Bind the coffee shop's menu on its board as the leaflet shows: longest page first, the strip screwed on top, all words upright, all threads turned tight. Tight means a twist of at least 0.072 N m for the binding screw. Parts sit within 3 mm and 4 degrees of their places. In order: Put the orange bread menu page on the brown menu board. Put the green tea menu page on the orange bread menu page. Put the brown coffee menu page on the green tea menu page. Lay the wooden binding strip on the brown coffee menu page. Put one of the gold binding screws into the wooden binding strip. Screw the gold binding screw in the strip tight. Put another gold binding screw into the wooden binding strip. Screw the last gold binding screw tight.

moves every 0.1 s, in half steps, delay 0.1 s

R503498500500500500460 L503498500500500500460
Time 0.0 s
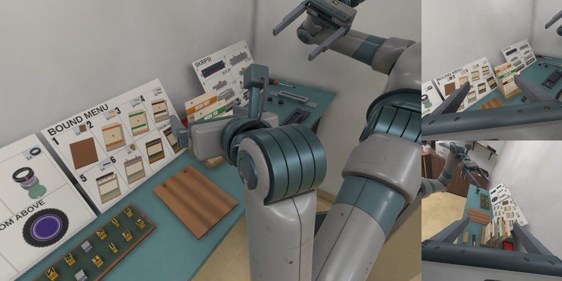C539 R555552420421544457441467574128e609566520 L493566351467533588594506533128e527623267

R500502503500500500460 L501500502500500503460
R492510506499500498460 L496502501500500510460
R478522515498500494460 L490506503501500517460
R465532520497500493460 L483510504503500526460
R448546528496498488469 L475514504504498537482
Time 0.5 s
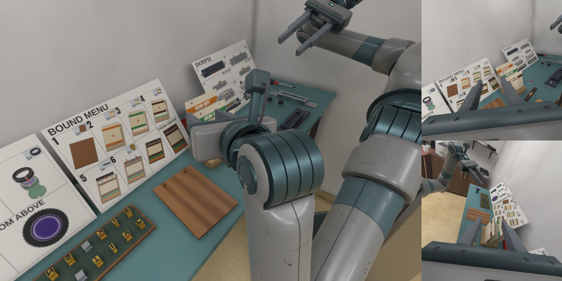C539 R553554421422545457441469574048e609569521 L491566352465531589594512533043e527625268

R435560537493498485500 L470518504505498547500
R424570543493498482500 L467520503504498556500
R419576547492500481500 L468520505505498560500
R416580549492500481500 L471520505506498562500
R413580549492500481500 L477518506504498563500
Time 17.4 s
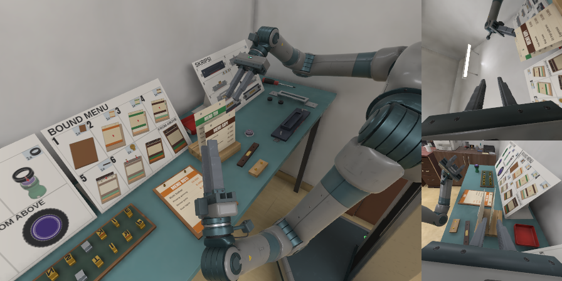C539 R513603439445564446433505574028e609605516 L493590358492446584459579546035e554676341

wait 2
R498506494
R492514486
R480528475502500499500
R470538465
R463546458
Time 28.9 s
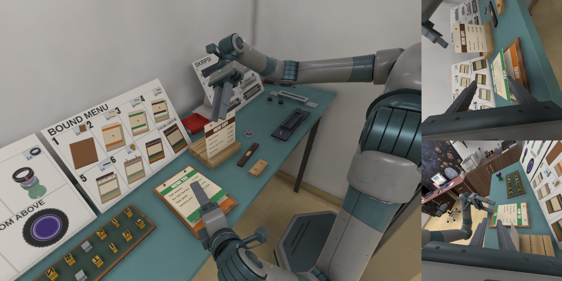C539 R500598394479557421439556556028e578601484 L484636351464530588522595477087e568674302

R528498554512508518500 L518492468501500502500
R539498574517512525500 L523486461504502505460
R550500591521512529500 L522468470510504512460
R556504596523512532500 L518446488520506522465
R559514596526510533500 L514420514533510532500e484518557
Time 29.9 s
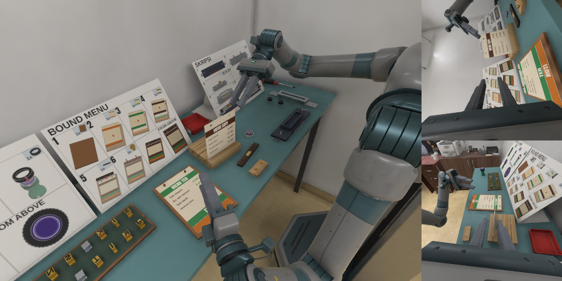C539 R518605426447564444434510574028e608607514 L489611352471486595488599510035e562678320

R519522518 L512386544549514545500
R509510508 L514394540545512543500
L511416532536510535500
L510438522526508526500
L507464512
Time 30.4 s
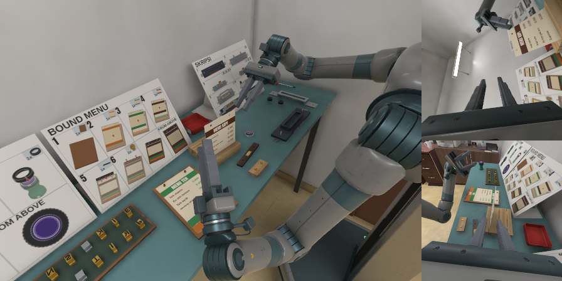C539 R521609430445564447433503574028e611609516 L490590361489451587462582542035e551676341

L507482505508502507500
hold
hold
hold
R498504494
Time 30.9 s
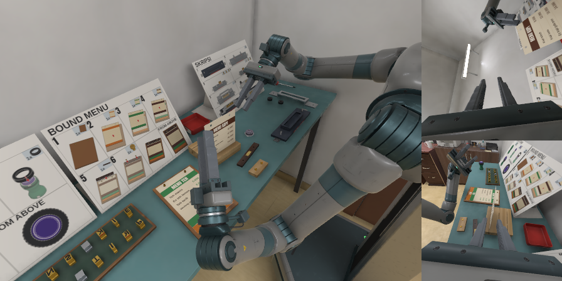C539 R521609429445564447433503574028e611609516 L491587362493446584459579547035e550675343

R490512488
R478528476501502502500
R469538468
R465546459
R463546460
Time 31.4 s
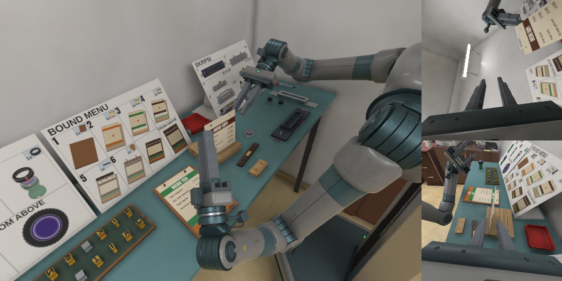C539 R517614425444564448433503574028e607612511 L491587362492446584459579546035e550675343

R470538465501500502500 L503498500
R478528476
R489514486
hold
R502500499
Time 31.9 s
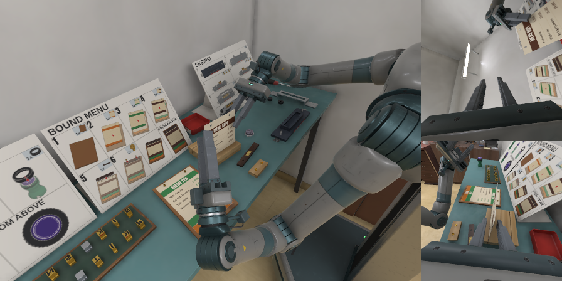C539 R511621420444565448433502574028e603616507 L491587362492446584459579546035e550675343

R503498500500500500472
hold
R503498500
hold
hold
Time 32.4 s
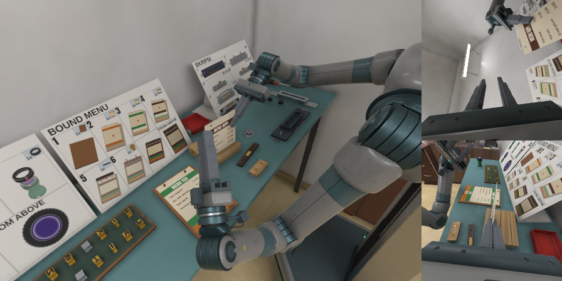C539 R511621419444565448433502574000e603616507 L491587362492446584459579546035e550675343

hold
R503488500
R503474500
R503452500
R500434500498500501500
R496416498492502496500
R489404496483502491500
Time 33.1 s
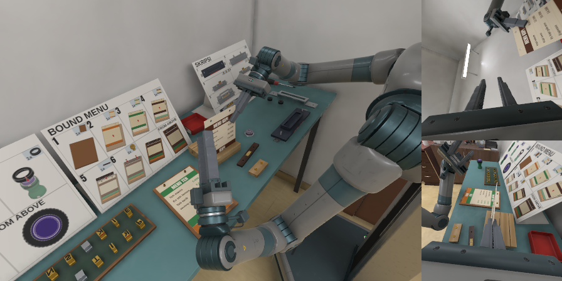C539 R511615419444565448433502574000e601612507 L491587362492446584459579546035e550675343

R478392489469504484500
R469384484458506477500
R462378474450506473500
R458378467445508470500
R458382457444508468500
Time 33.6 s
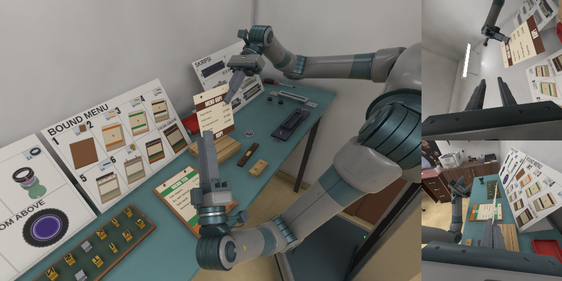C539 R505593417450558436437527573000e593602504 L491587362492446584459579546035e550675343

R459392446444508465500
R462408433445506467500
R467426424449506469500
R477450429460504476500
R486468444471504483500
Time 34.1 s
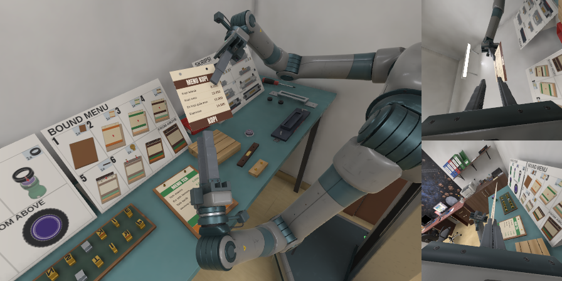C539 R495570403460538417454571554000e581598489 L491587362492446584459579546035e550675343

R494482467483502491500
R500490484492502496500
hold
hold
hold
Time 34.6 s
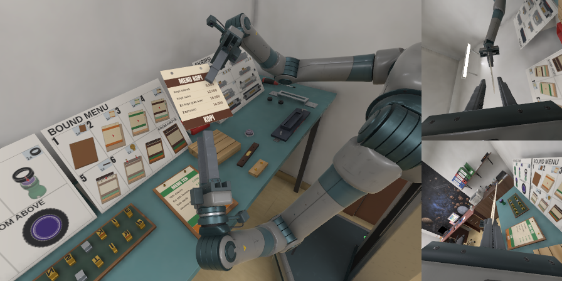C539 R494567397461532414460579547000e579599486 L491587362492446584459579546035e550675343

L502494506
L500488513
L500482526
L499476534
L497472541500502500500
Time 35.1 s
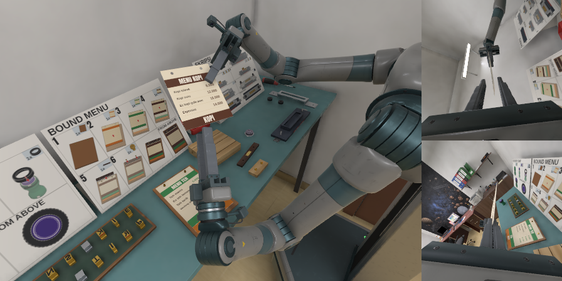C539 R494567397461532414460578547000e579599487 L490585365493446584459579547035e550675344

L497472541502502499500
L498476535
L500482526
L501488514
hold
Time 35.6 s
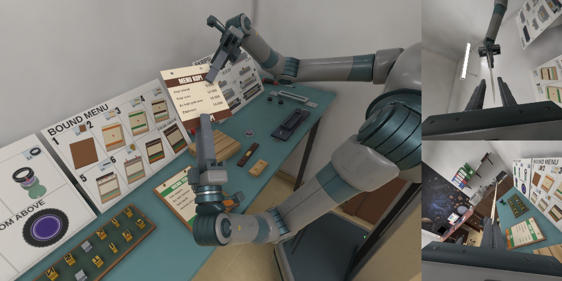C539 R494567397461532414460578547000e579599487 L489580372493446584460578547035e547673350

hold
L503496500500500500465
hold
hold
L504498499
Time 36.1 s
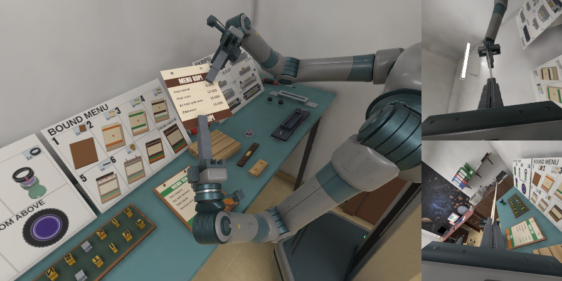C539 R494567397461532414460578547000e579599486 L489580373493446584460579547000e547673350

hold
hold
hold
R503498500500500500528
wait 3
R505496503
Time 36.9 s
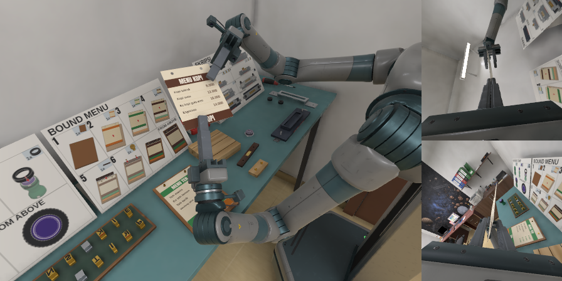C539 R494567397461532414460579547028e579599486 L489580372493446584460579547000e547673350

R510492512
R517488527 L503498500
R525490544503500500500 L497502493496498495500
R531498552504500499500e521504529 L489506480492494491500
R530524537513502497500 L477516462488488482500
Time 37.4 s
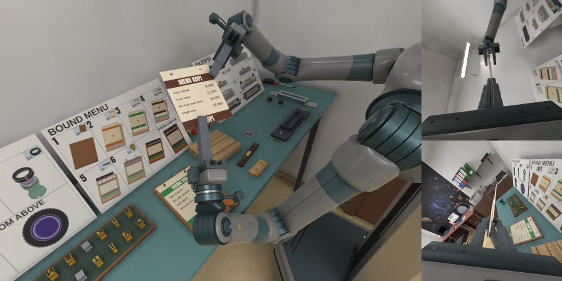C539 R497566404461533414460578548028e582598491 L488581371491448585462580545000e547674347

R524556511519504495500 L467528449483484475500
R517586483526504494500 L460546437477480468500e511504412
R514606466531504493500 L459560433470478463500e518504398
R512616457534506491500 L468576438465476459500e530504394
R511620456534506491500 L479588448462478459500e542502395
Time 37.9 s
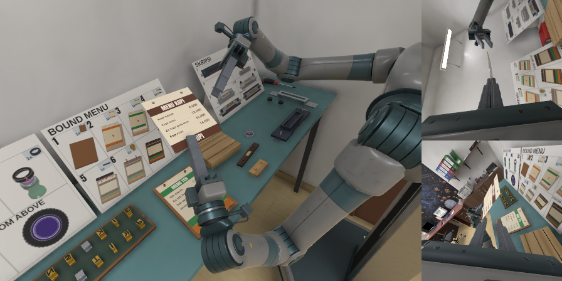C539 R500584401460550423465570563028e583600493 L480591359468469590477594525000e550675328

R511620456534506491500 L493602459459482458500e551502403
R510620458534506491500 L505612471459488458500e553498409
R510616458532506492500 L517622479456494458500e551496416
R510608461531506493500 L523624484456500458500
R509586470526504494500 L524616488460504463500
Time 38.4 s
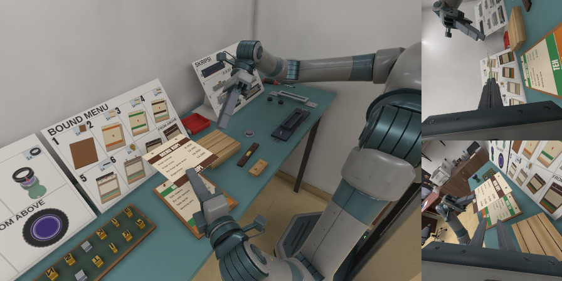C539 R501608393460567437472556578028e581601489 L480613353457505590504600496000e559675312

R508560478519502495500 L522600490465506466500
R506532488 L518576491474506474500
L514552492482506481500
L509526495
L506510498495502494500
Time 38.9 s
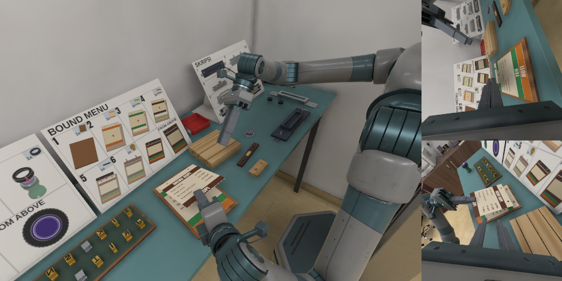C539 R502618389462574445474548584028e579601485 L483632351464532588523594475000e565672299

hold
hold
hold
L497498505
L492500512
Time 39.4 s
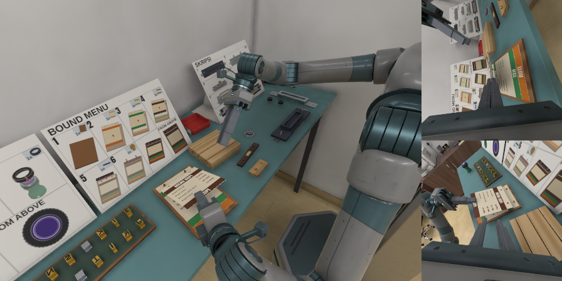C539 R502618389462575445474548584028e579601485 L484632350465534587525593474000e565671298

L482504519500500503500e485506522
L479506525500498503500
L480506523
L484506518
L492508509
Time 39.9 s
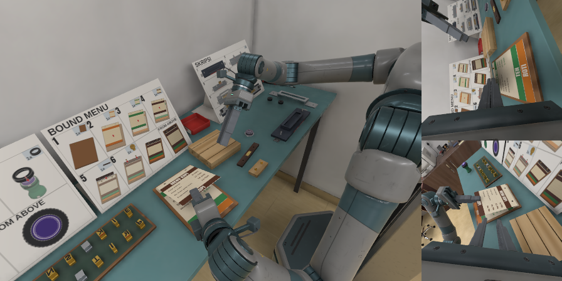C539 R502618389462575445474548584028e579601485 L479634355465534587524593474000e562672302

L498510504
L501508502
L503506500
hold
hold
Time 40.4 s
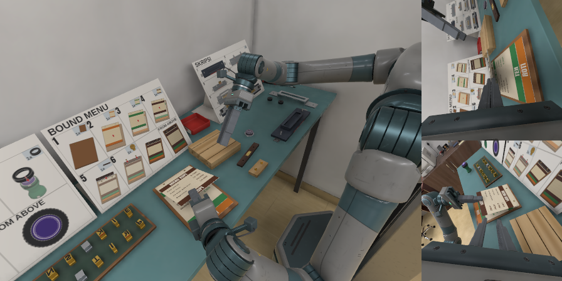C539 R502618389462575445474548584028e579601485 L478636355465534587524593474000e563673302

hold
hold
L504498499
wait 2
L504496499500500500540
L503496500500500500540
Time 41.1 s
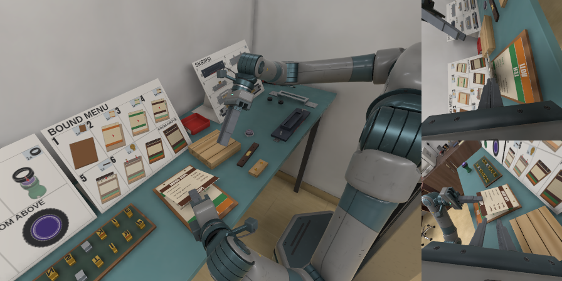C539 R502618389462575445474548584028e579601485 L479636355464534587524593474000e563673302

L503496500500500500540
L503498500500500500539
hold
hold
hold
hold
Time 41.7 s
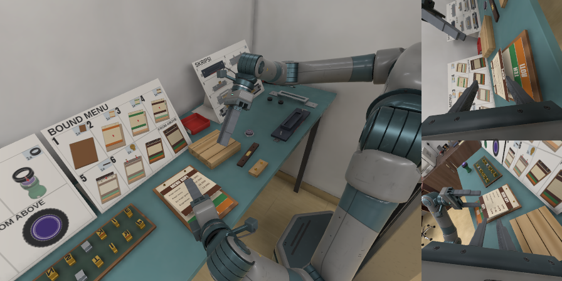C539 R502618389462575445474548584028e579601485 L479636355465534587525593474079e563673302

L507496492
L509496483
L515496468
L520492458501500502460
L521480455501500502460
L518468462500500500474
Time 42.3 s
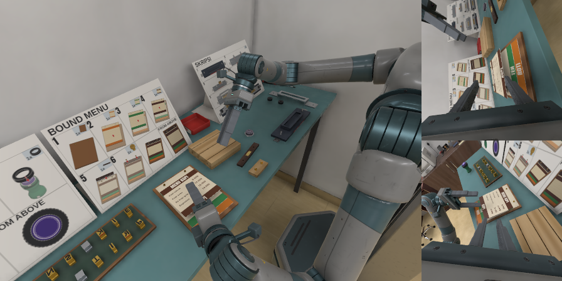C539 R502618389462575445474548584028e579601485 L481636351464533587524594474061e565672300

L513460474
L508460488
L505472496
hold
hold
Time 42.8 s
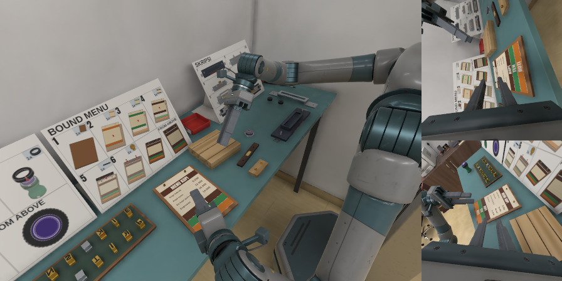C539 R502618389462575445474548584028e579601485 L483629345464534587524593474035e563669294

hold
hold
B499502503
B497509514
L503498497 B494519528
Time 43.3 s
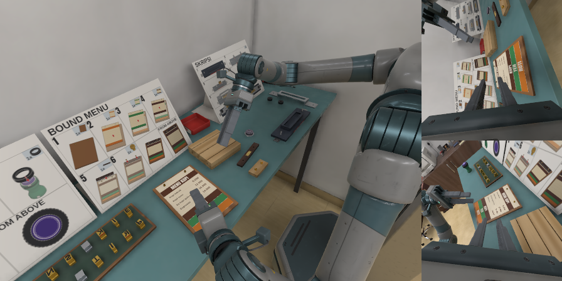C539 R501618386463574444473549583028e576601482 L483628342463534587525593474035e564669291

B490528541
B486536553
B484542562
B482545568
B481546571
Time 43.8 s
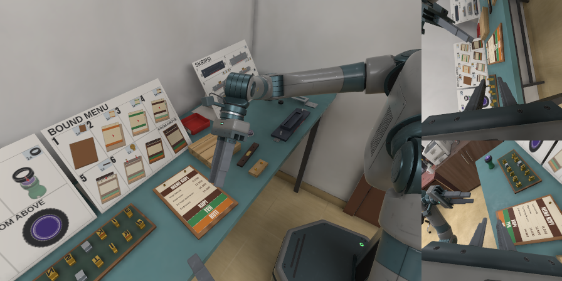C539 R496618341473575439458548577028e555601455 L486629294448533579529593480035e573669264

B481546571
B483544568
B485540561
B487534552
B490526540
